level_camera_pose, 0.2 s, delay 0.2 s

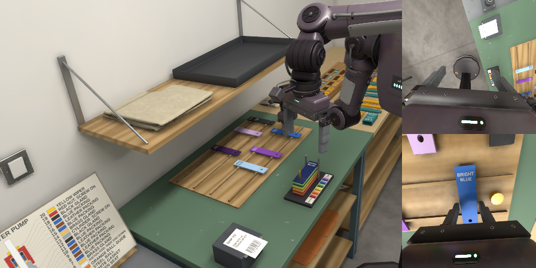R 311 880 1583, 1 100 0, 62 0 79, 47. L 198 464 792, 0 100 0, -45 0 89, 110. Base. Camera 909, -6 47 88, 99 13 0
R578720646501600500562500579047 L550616448500600500455500589110 B500500500

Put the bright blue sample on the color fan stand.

R578720645500600500562500579047
